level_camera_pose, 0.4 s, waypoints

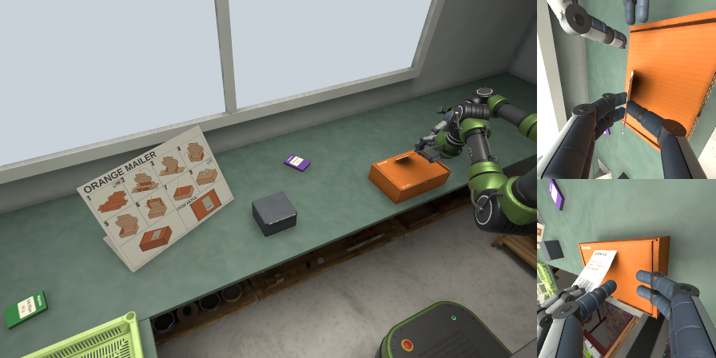R 632 746 999, -54 81 -25, 72 59 35, 26, tips 0 -22 145, 12 21 146, -12 21 146. L 554 724 922, -31 71 63, 31 70 -64, 0, tips 0 6 144, 12 -5 146, -12 -5 146. Base. Camera 1685, 0 68 73, 100 0 0
R658686500446581475572559535026t500500500i500500500m500500500 L638681481469571563531570436000t500500500i500500500m500500500 B500500500

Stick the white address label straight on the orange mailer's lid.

R658686500447581475572559535027 L641689475468568566529573439000t500475484i500524486m500520489 B500499500
